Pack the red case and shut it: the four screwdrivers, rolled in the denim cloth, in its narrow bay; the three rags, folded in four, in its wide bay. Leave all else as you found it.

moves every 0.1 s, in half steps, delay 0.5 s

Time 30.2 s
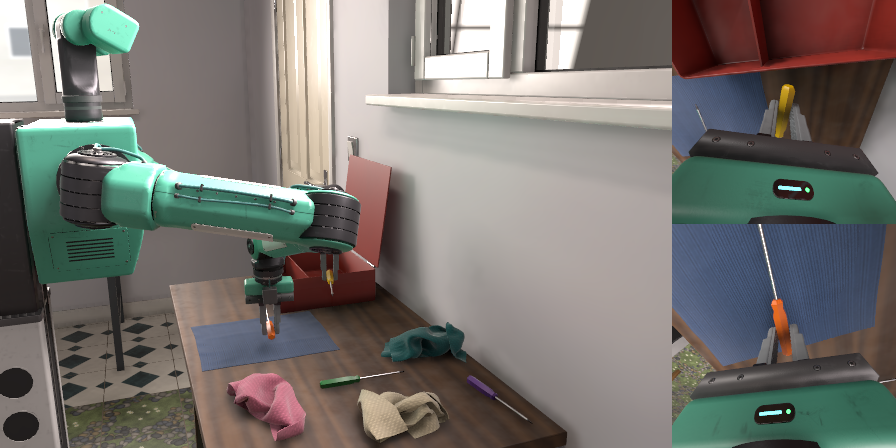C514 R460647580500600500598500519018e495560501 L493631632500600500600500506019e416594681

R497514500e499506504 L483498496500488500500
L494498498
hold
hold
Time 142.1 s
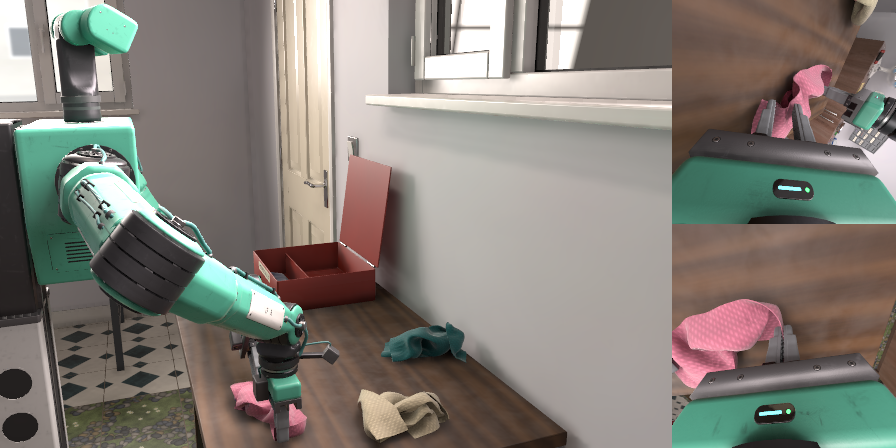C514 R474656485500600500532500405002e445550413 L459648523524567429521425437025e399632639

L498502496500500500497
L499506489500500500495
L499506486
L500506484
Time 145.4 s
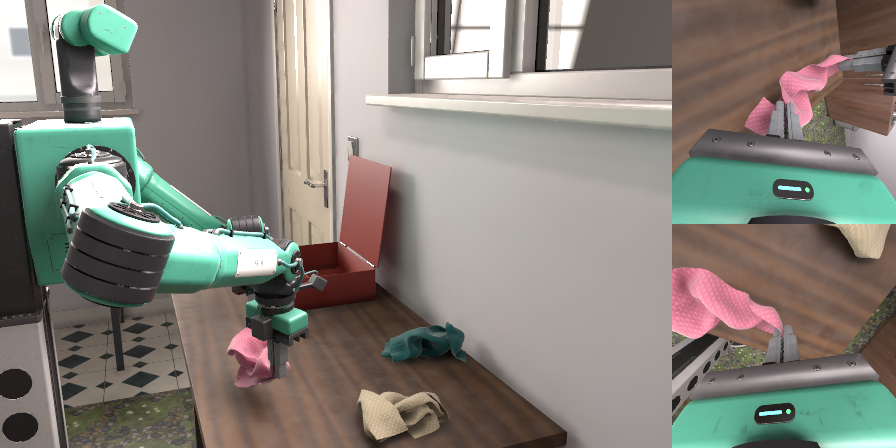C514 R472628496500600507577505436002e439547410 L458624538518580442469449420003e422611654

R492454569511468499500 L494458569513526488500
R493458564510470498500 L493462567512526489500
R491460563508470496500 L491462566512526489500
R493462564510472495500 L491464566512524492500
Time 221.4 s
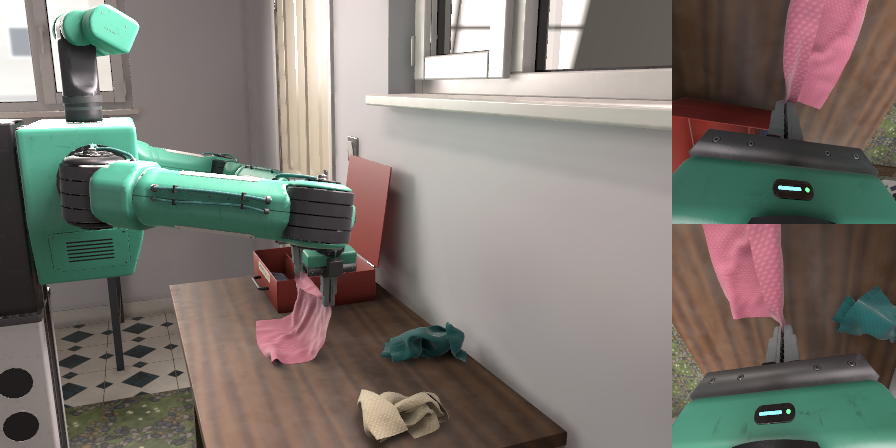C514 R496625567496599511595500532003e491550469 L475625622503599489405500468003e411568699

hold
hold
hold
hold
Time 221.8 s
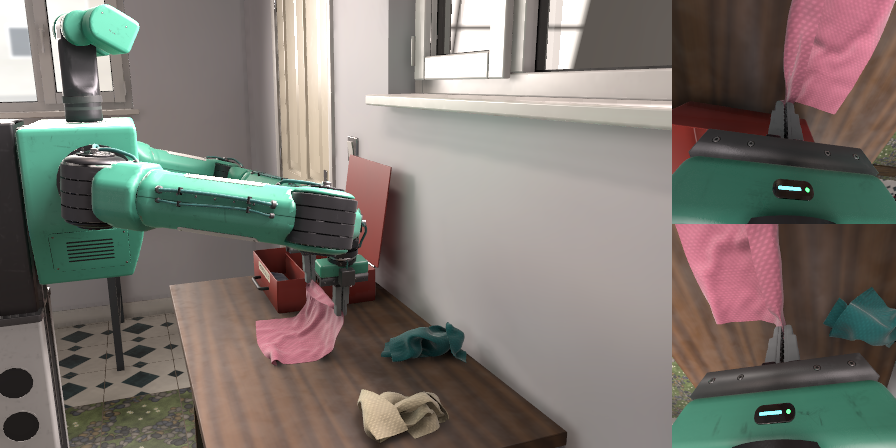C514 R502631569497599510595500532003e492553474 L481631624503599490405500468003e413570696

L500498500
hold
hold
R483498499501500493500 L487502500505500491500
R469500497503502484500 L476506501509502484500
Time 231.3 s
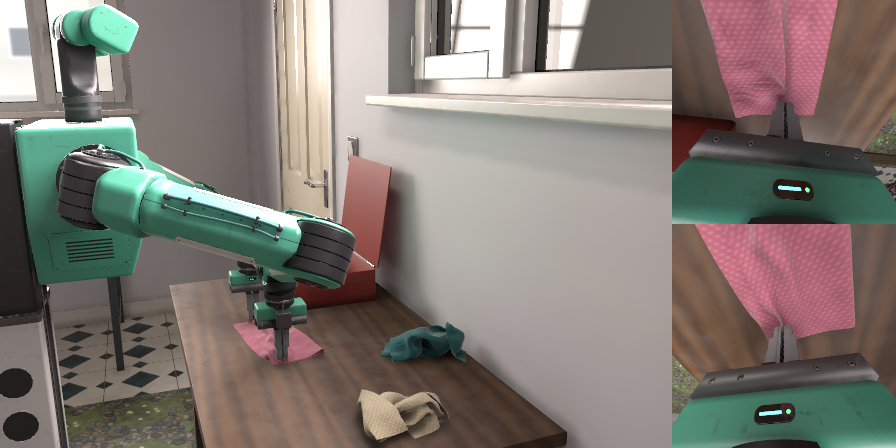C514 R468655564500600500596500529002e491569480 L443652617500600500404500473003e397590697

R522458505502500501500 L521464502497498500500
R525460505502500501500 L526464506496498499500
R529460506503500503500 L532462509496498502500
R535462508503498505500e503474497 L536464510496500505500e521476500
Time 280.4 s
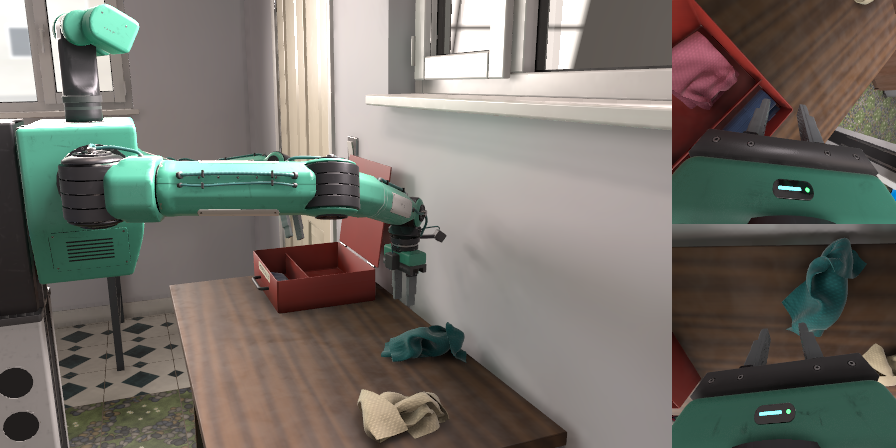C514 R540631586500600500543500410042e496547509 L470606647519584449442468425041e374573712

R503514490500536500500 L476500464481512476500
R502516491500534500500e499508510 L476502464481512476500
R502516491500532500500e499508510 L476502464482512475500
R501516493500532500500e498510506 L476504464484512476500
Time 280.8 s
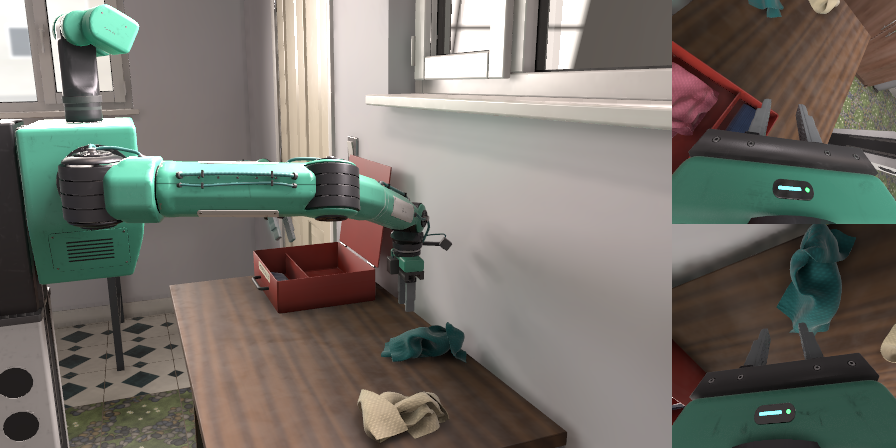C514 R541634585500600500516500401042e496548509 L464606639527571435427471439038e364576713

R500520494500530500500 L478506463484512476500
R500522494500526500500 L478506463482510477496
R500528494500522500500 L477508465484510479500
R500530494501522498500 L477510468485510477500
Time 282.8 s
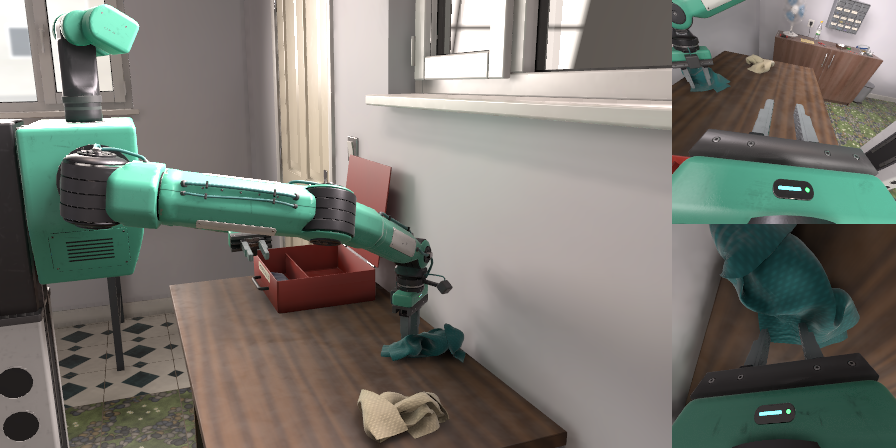C514 R543655583500600500450500413042e494560514 L449610616532521407405500468031e346593706

L500498497
hold
hold
R497496497
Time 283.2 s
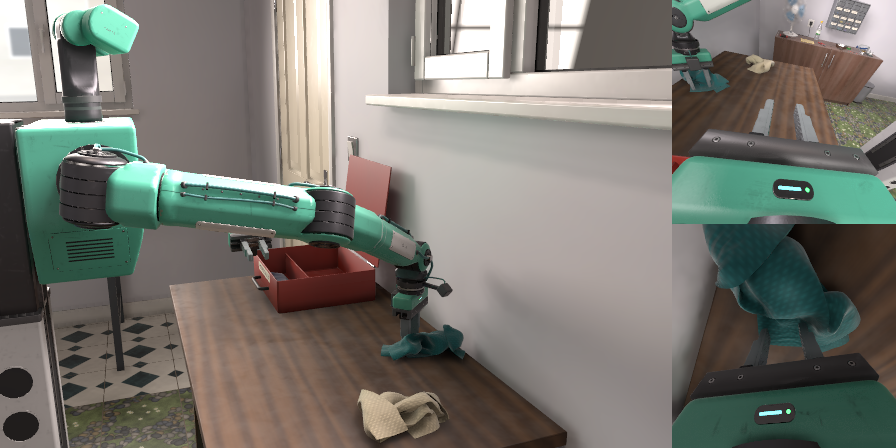C514 R543656583500600500450500413043e494562514 L449610616532521407405500468031e346593706

R497492497
R500492497
R503492500
R505494507
R506498515
R504500511
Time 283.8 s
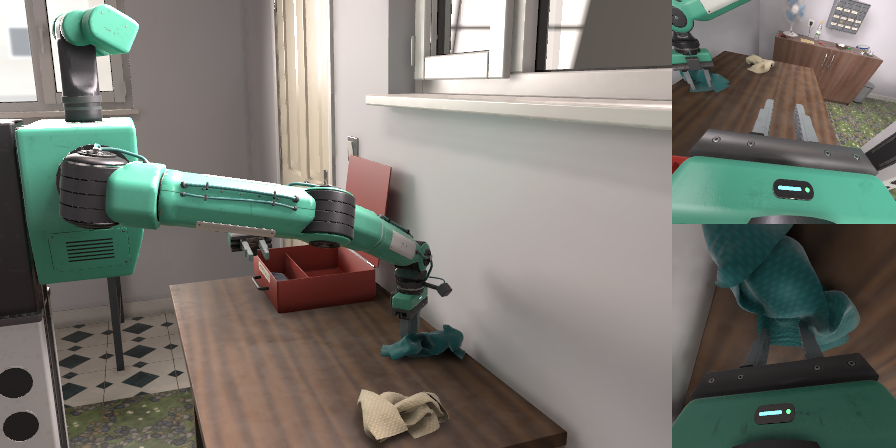C514 R543656583500600500450500413042e494561514 L449610616532521407405500468031e347593705

R500502503
R500504497e498502514
R498506496
hold
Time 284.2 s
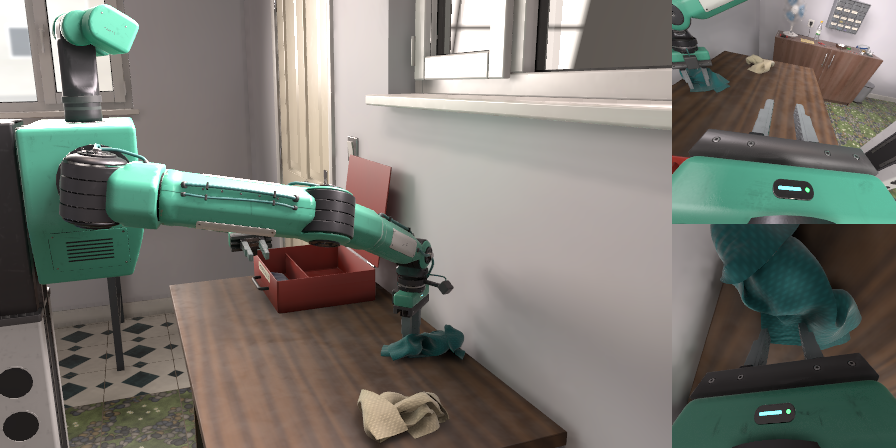C514 R544655585500600500450500413042e494561515 L449610616532521407405500468031e347593706

hold
hold
R497500497500502500495
R497500497500502500490
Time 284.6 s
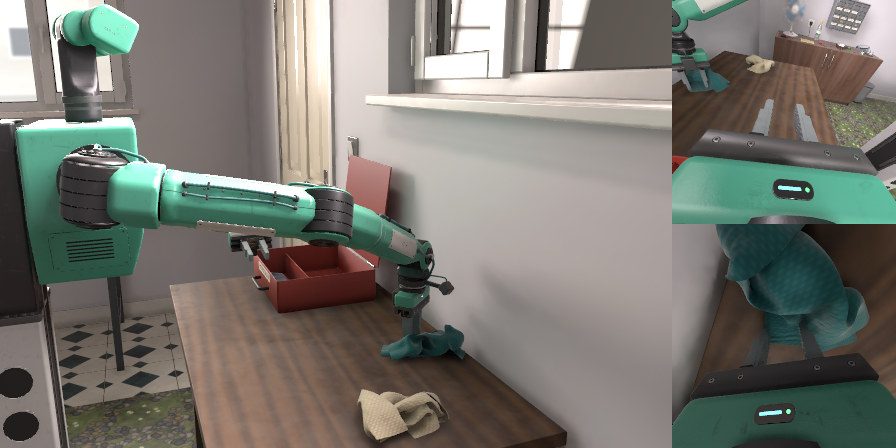C514 R545656586500600500450500413042e493562518 L449610616532521407405500468031e347593706

R497498495
R497498495500500500494
R497500495
R497500495500500500495
R497498495
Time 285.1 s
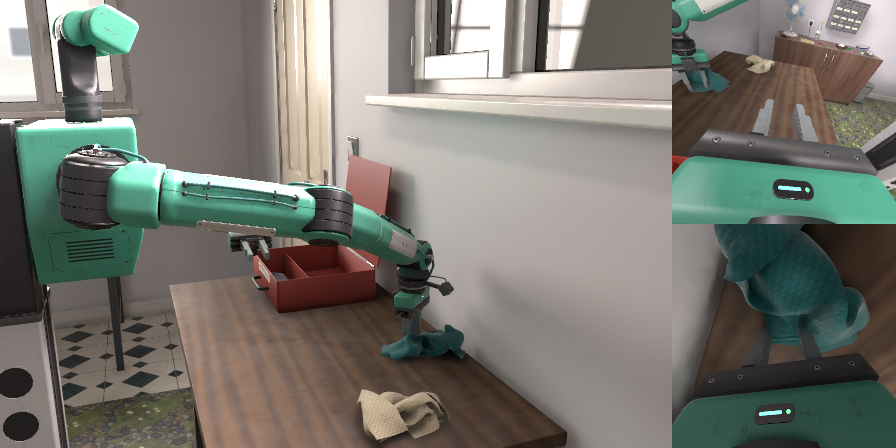C514 R544656586500600500450500414033e493562518 L449610616532521407405500468031e347593706

R497498495500500500494
R497500495
R497500495500500500495
R497498495
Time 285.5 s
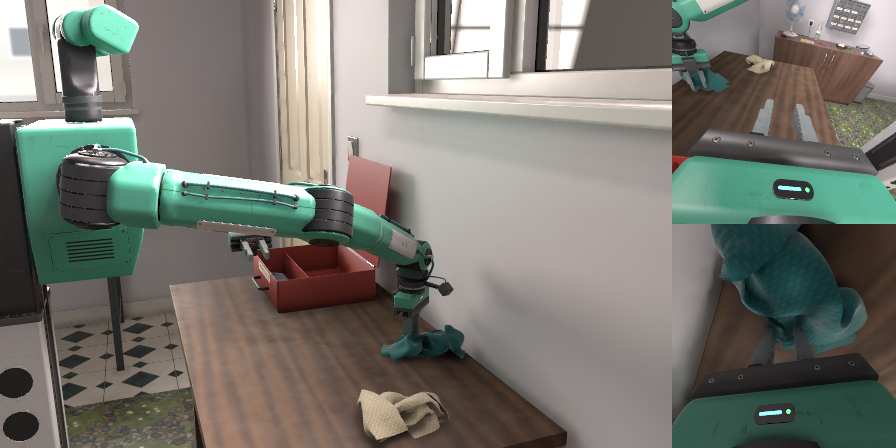C514 R544656585500600500450500414022e493562517 L449610616532521407405500468031e347593706

R497498495500500500496
hold
R498500496500500500495
R497498495
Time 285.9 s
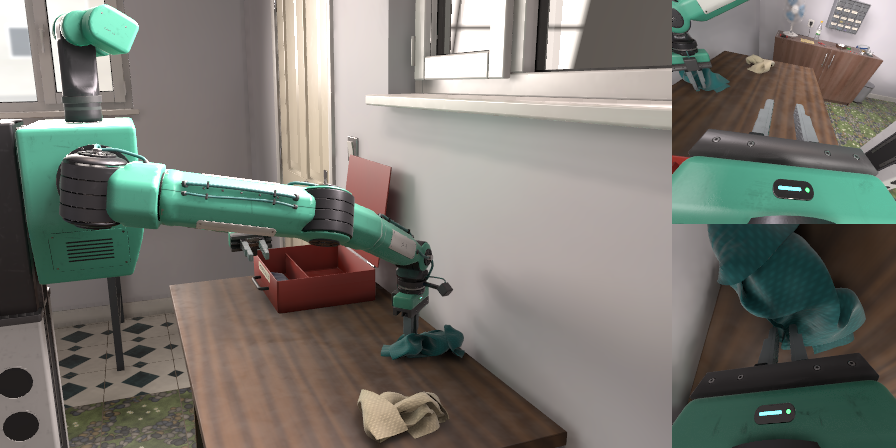C514 R544656585500600500450500414011e494561517 L449610616532521407405500468031e347593706

hold
hold
hold
R495482496500492500500
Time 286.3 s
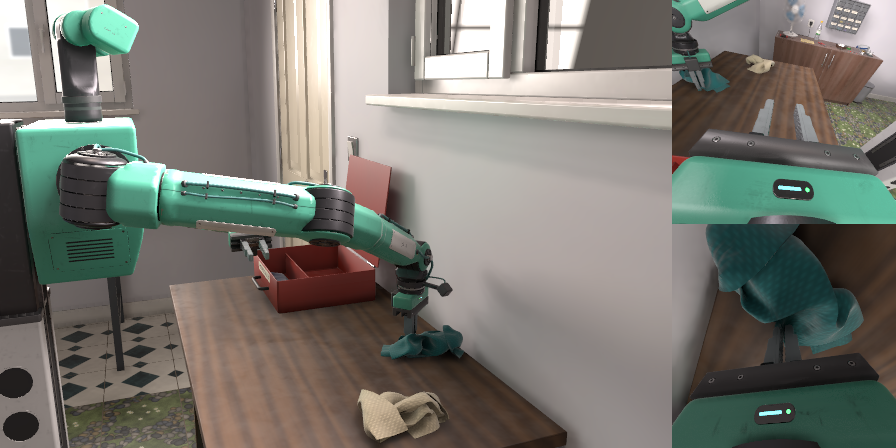C514 R544656584500600500450500414002e494561516 L449610616532521407405500468031e347593706

R494462495500486500500
R494452495500486500500
R491452495500484500500
R490450497500482500500
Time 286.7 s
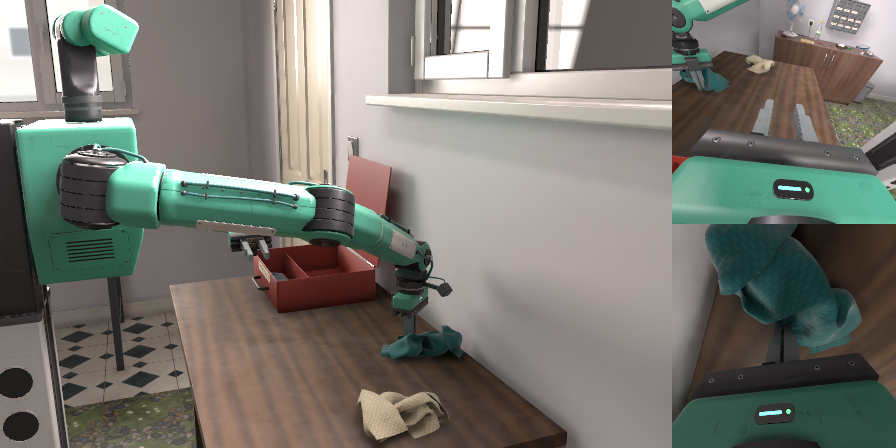C514 R543656584500600500450500414002e494561515 L449610616532521407405500468031e347593706

R488448495500482500500e503466487
R488446495502482501500e503466487
R485444496502478501500e503468487
R481440494500472500500
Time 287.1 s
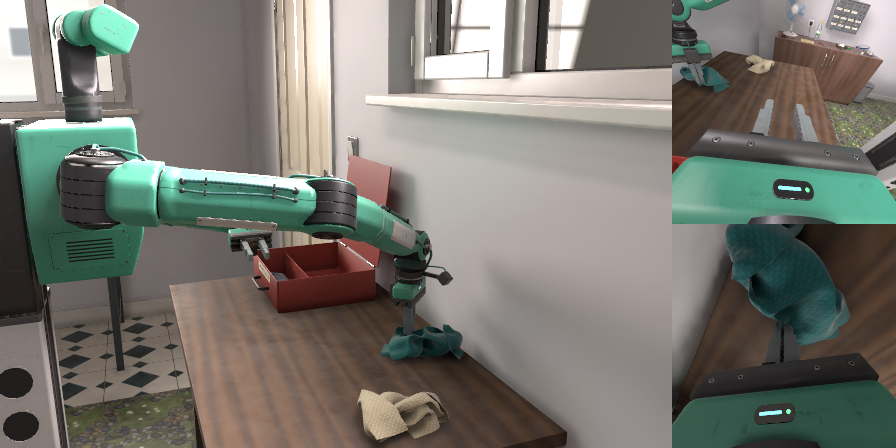C514 R542648583500600500458500409002e495557512 L449610616532521407405500468031e347593706

R478436495500468500500
R474430494500466500500
R470430493500466500500
R467428493499464502500
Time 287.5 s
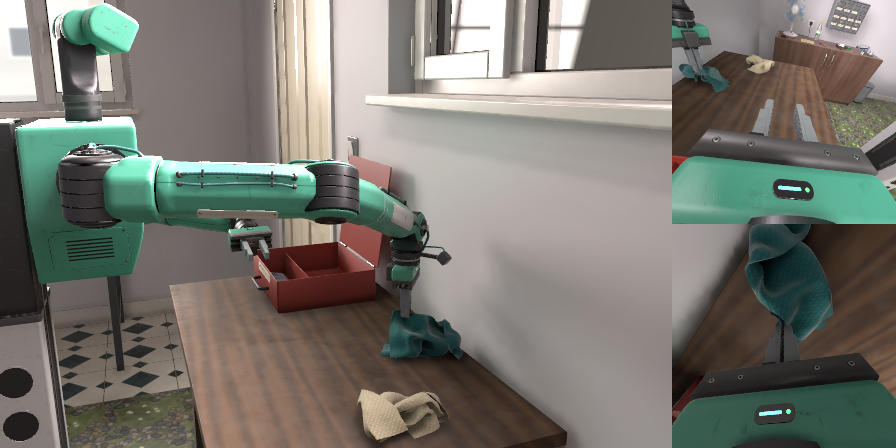C514 R540637583500600500472500404002e496549508 L449610616532521407405500468031e346593705

R464428493499464502500e496458483
R461428493500464500500e496458483
R460428492500464500500e494464479
R457430492500462500500e494468482
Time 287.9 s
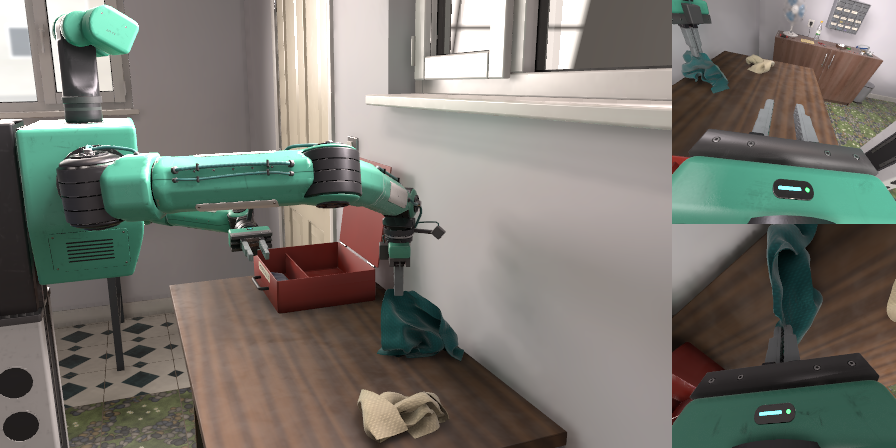C514 R535622582501600500497500400002e496541502 L449610616532521407405500468031e347594706

R457432492499462502500e493468484
R457436492499464502500e493472484
R457438492500464500500e492470485
R454436493500462500500
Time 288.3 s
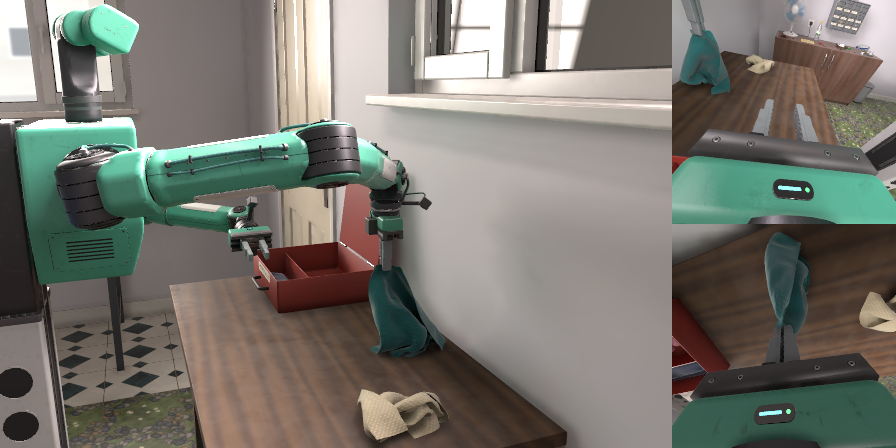C514 R527607581501600500524500403002e495531497 L449610616532521407405500468031e347593706

R451436493499462502500
R448438493500462503500
R448440493502464501500
R447442492500464500500e489472488
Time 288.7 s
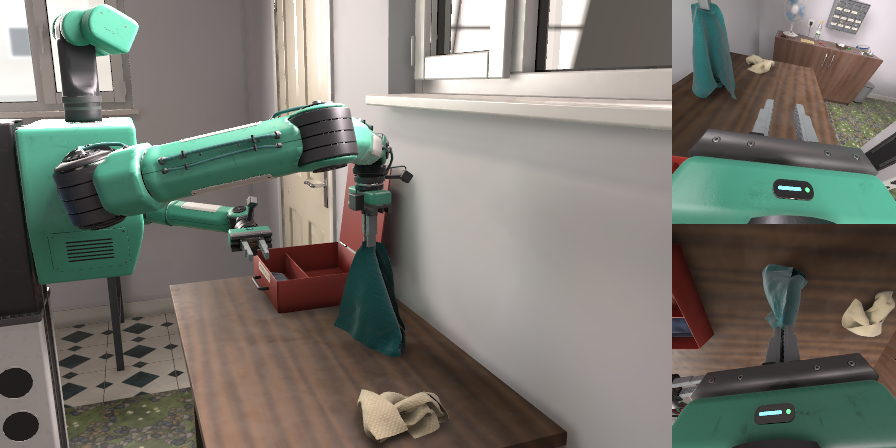C514 R518592580501600500551500414002e494524492 L449610616532521407405500468031e347593706

R445444490500464500500
R444448492500462500500
R447456492499464502500
R448464490499464502500
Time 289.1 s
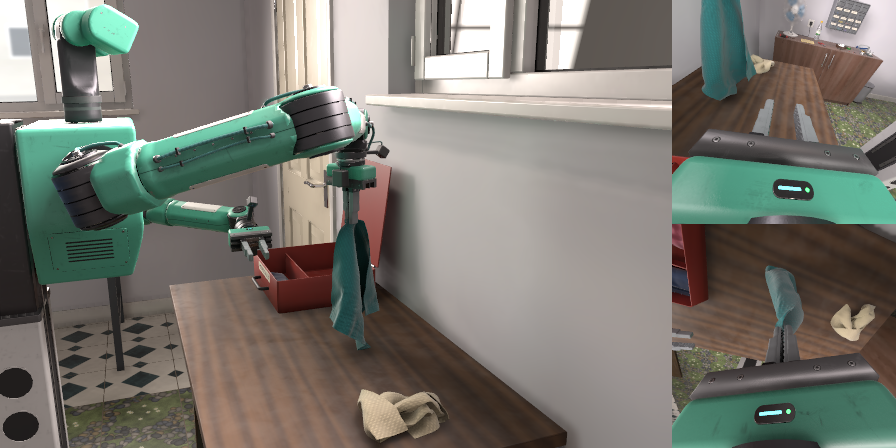C514 R507578579500600500574500433002e491517488 L449610616532521407405500468031e347594706

R448470490500464500500
R450476491500466500500e495488496
R451480490499468502500e496488499
R452484491500468500500e497494497
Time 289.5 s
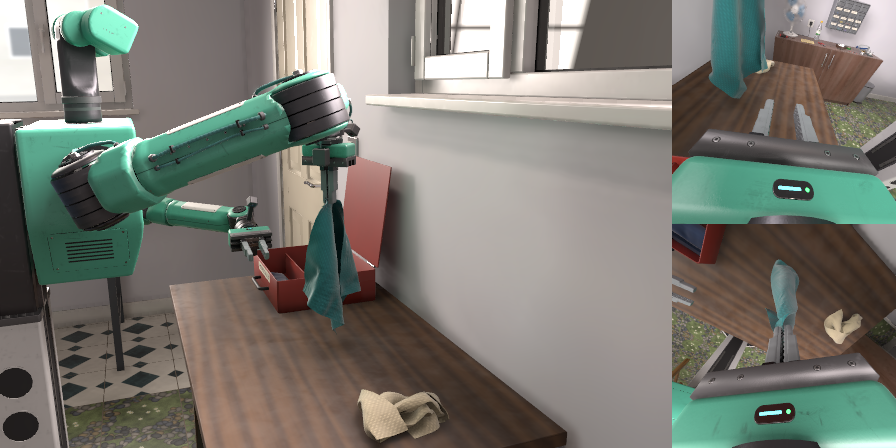C514 R495567577501600500590500456002e489511485 L449610616532521407405500468031e347594706

R455486491500468500500e498498499
R455486491499468502500e500498500
R455488491502468501500e500500500
R455490491502470501500
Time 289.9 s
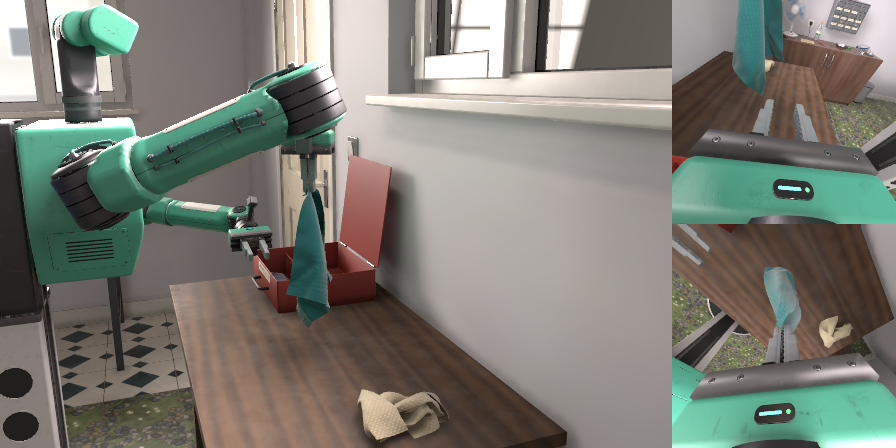C514 R484561576500600500598500482002e488508483 L449610616532521407405500468031e347594706

R457492489500472500500
R460496492500472500500
R464496493499474502500
R477498493499486502500
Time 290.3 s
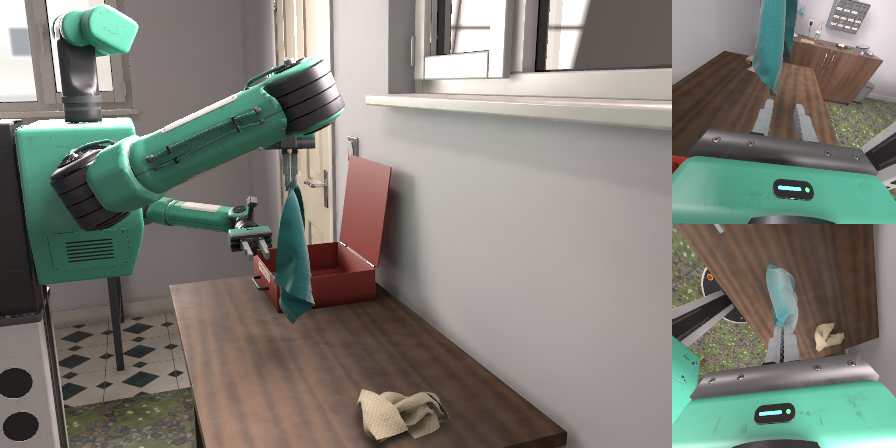C514 R474558574500600500600500507002e487507483 L449610616532521407405500468031e347594706

R493498496500496500500
hold
hold
hold
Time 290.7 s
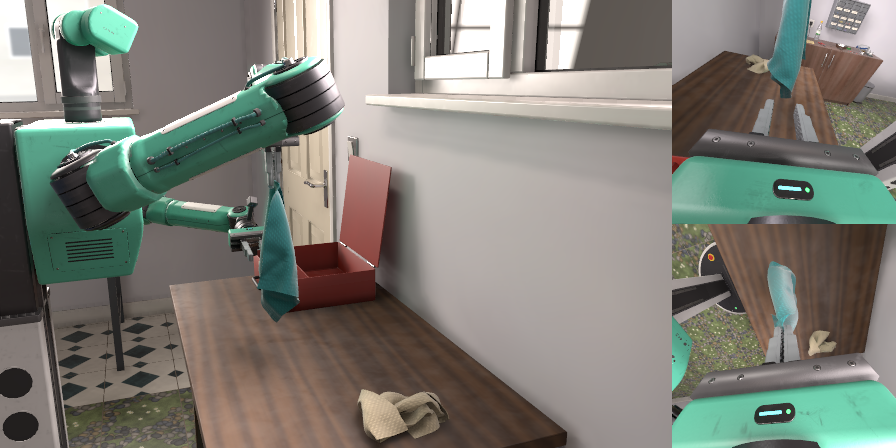C514 R465556573500600500596500528002e487507483 L449610616532521407405500468031e347594705

hold
hold
hold
hold
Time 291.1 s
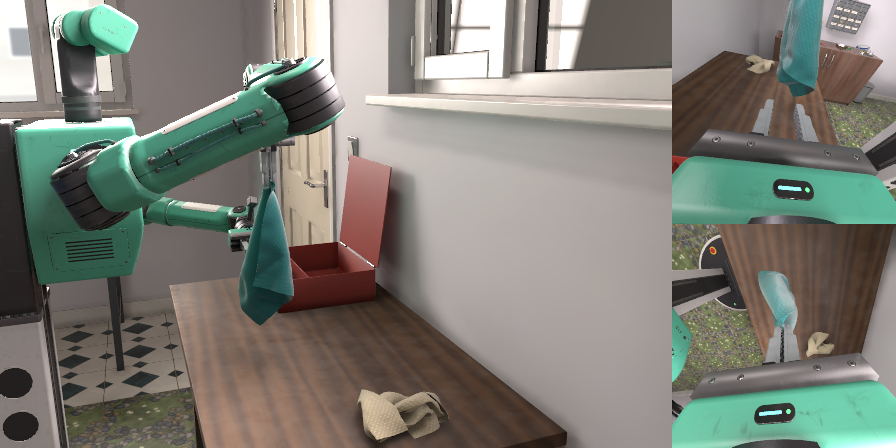C514 R464556572500600500595500532002e487507483 L449610616532521407405500468031e347594705

hold
hold
hold
hold
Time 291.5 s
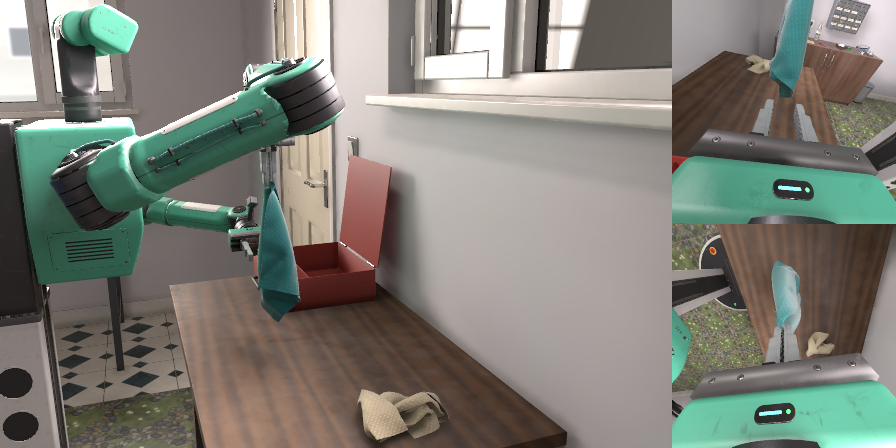C514 R464556572500600500595500532002e487507483 L449610616532521407405500468031e347594705

hold
hold
hold
hold
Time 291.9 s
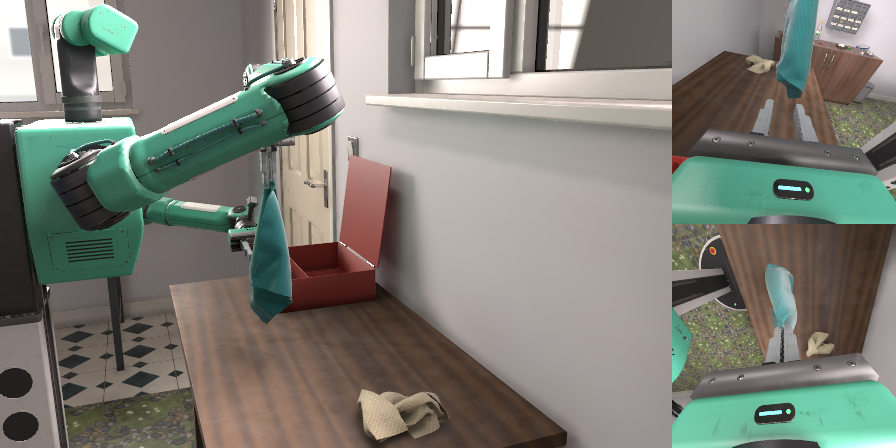C514 R464556572500600500595500532002e487507483 L449610616532521407405500468031e347594705

hold
hold
hold
hold
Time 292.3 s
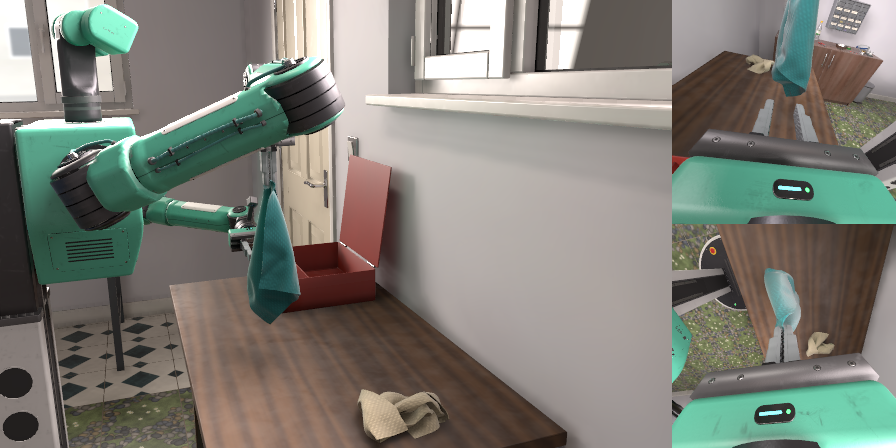C514 R464556572500600500595500532002e487507483 L449610616532521407405500468031e347594705

hold
hold
hold
hold
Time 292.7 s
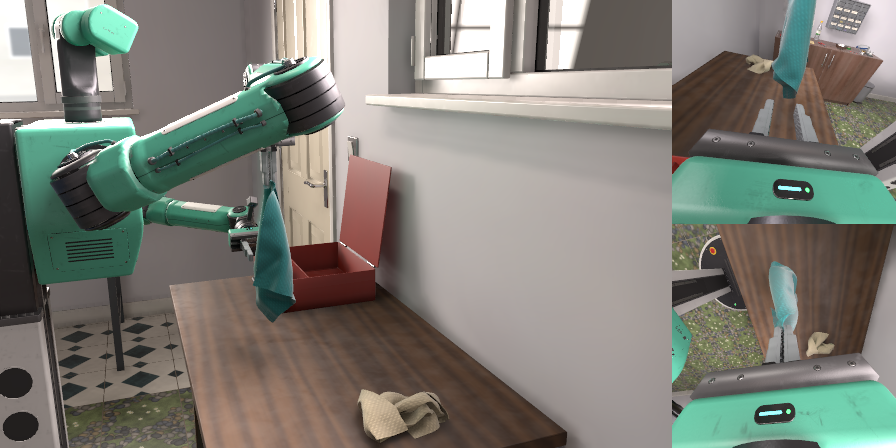C514 R464556572500600500595500532002e487507483 L449610616532521407405500468031e347594705

hold
hold
hold
hold
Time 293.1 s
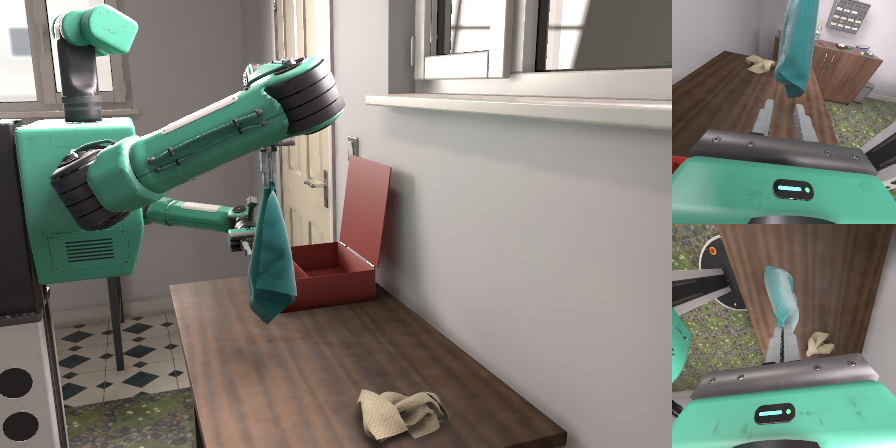C514 R464556572500600500595500532002e487507483 L449610616532521407405500468031e347594705

hold
hold
hold
hold
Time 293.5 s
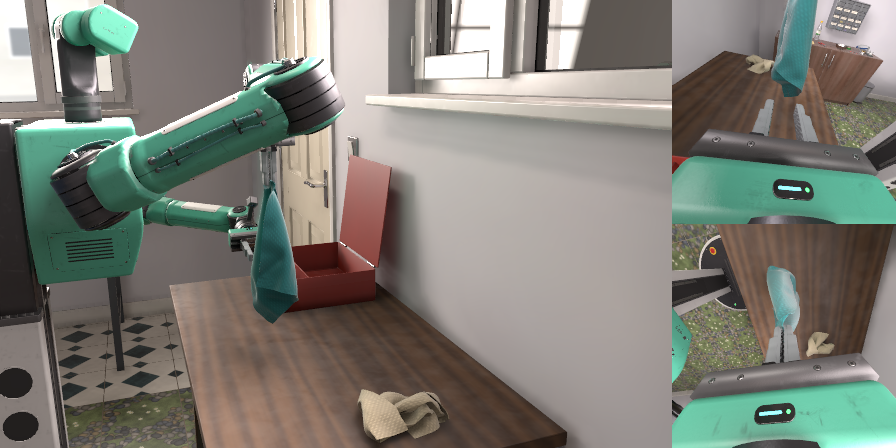C514 R464556572500600500595500532002e487507483 L449610616532521407405500468031e347594705

hold
hold
hold
hold
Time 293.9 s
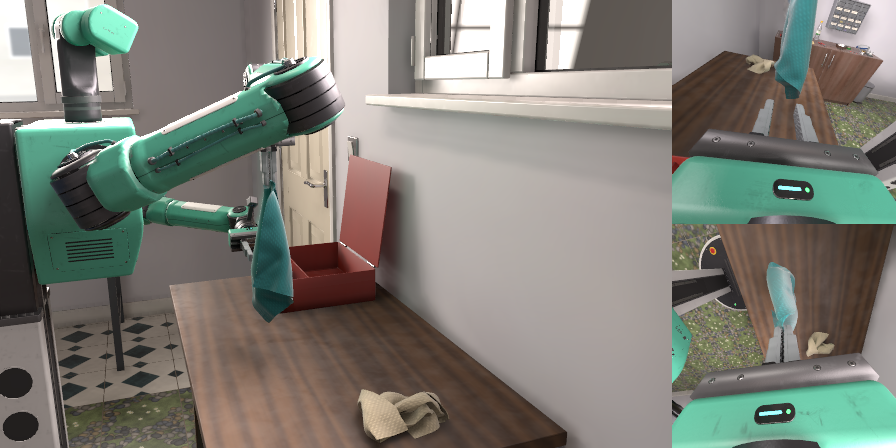C514 R464556572500600500595500532002e487507483 L449610616532521407405500468031e347594705

hold
hold
hold
hold
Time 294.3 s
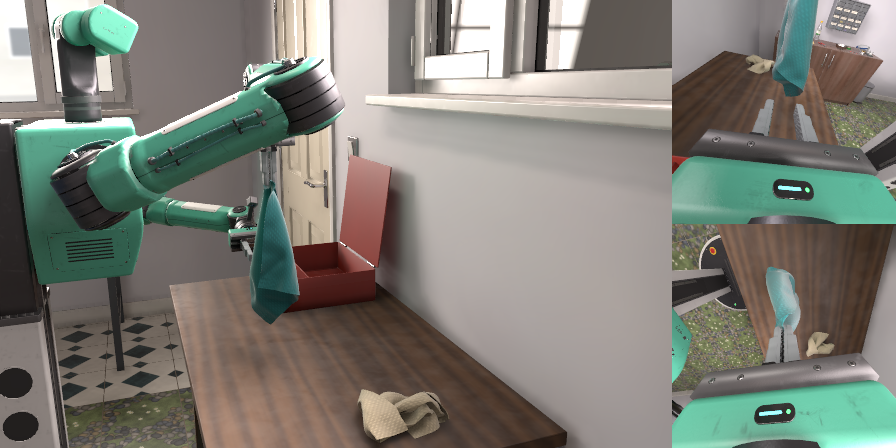C514 R464556572500600500595500532002e487507483 L449610616532521407405500468031e347594705

hold
hold
hold
hold
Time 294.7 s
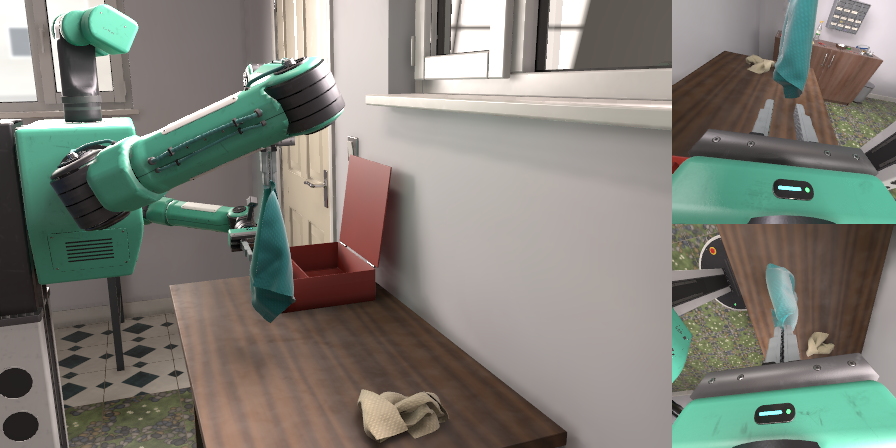C514 R464556572500600500595500532002e487507483 L449610616532521407405500468031e347594705

hold
hold
hold
hold
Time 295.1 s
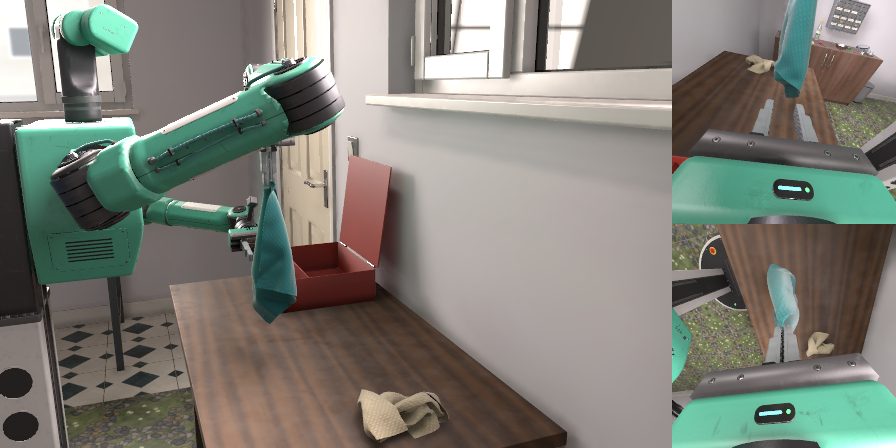C514 R464556572500600500595500532002e487507483 L449610616532521407405500468031e347594705

hold
hold
hold
hold
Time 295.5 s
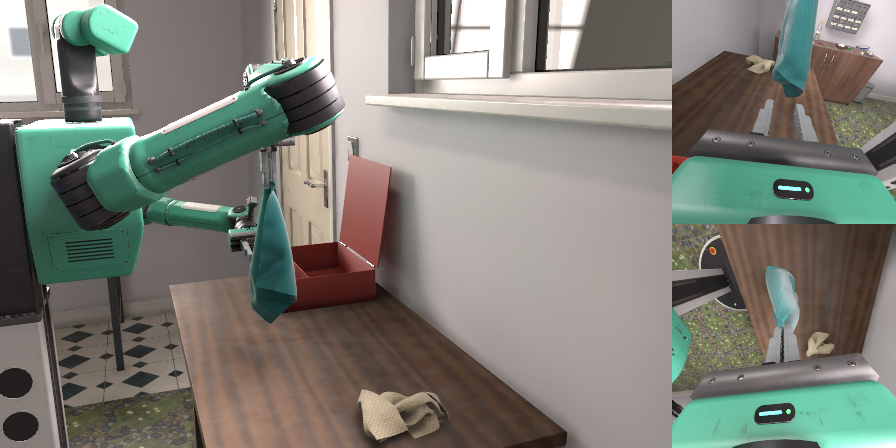C514 R464556572500600500595500532002e487507483 L449610616532521407405500468031e347594705

hold
hold
hold
R497500497500496500500
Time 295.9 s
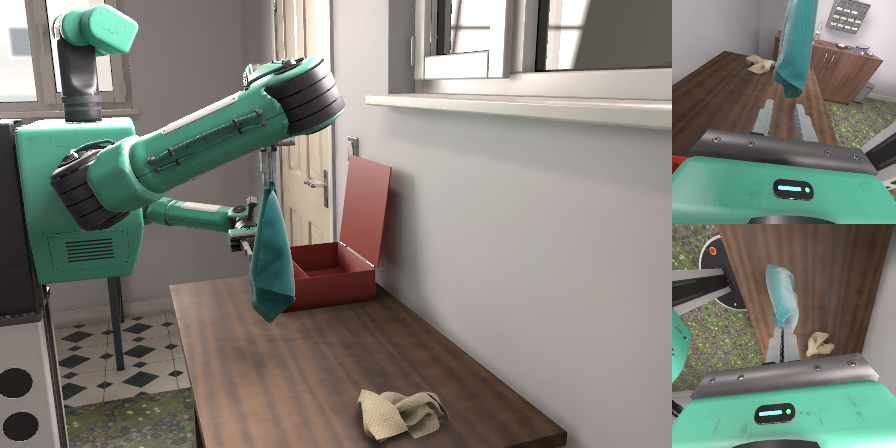C514 R464556572500600500595500532002e487507483 L449610616532521407405500468031e347594705

R497500497500490500500
R498498496500488500500
R498498496500484500500
R498498496500480500500e501502498
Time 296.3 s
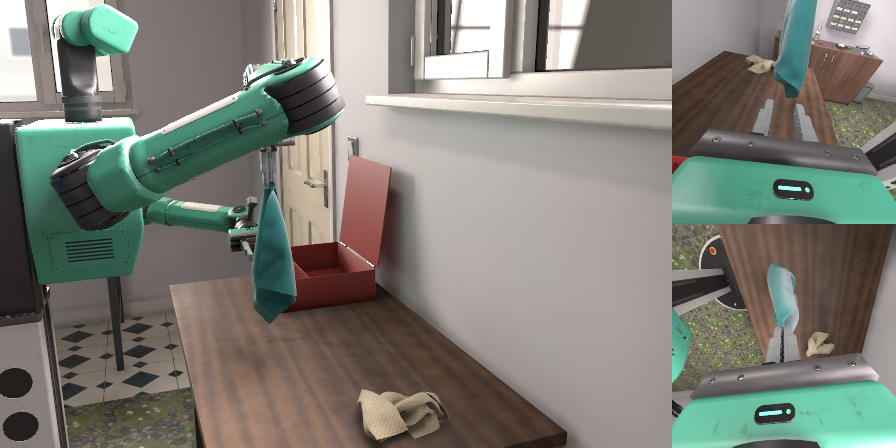C514 R464556572500600500595500532002e487507483 L449610616532521407405500468031e347594705

R498498496500478500500
R498498496500476500500
R500500497500474500500
R500500497502472501500
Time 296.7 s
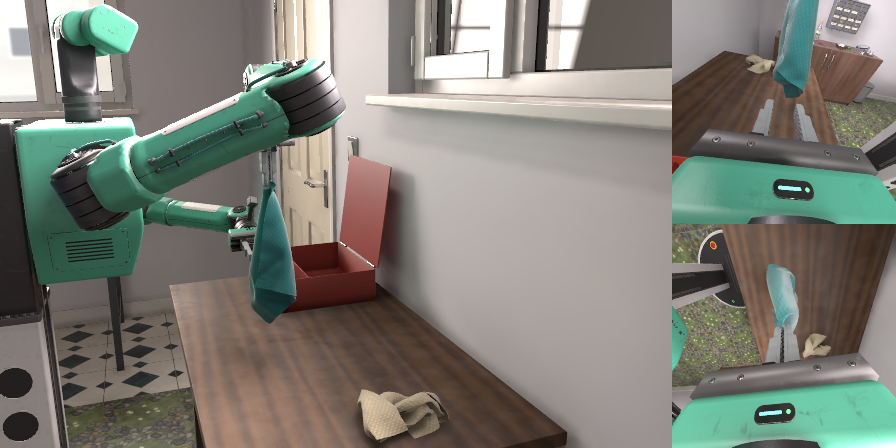C514 R464556572500600500592500539002e488508483 L449610616532521407405500468031e347594705

R498498496502470501500
R500498494501468498500
R498498496501466498500
R498498496500464500500e503508500
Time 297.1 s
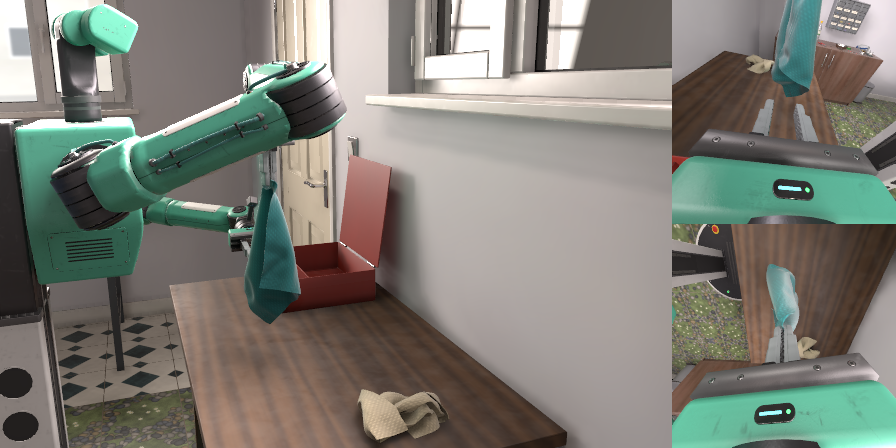C514 R464556572500600499584500555002e488509483 L449610616532521407405500468031e347593705

R498500496500464500500
R498498496500464500500
R498498496500464500500
R500498494500464500500
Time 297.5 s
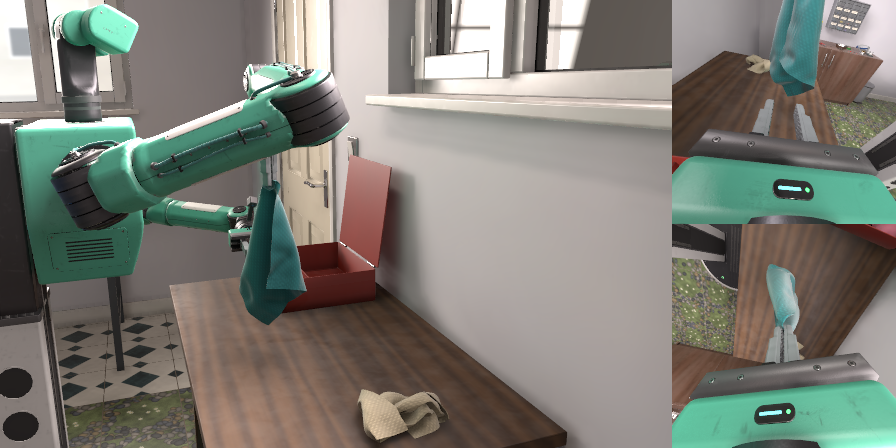C514 R464556572500600500568500573002e489511483 L449610616532521407405500468031e347594705

R500500494500462500500
R498500496500462500500e503508503
R498498496500464500500
R498498496500466500500
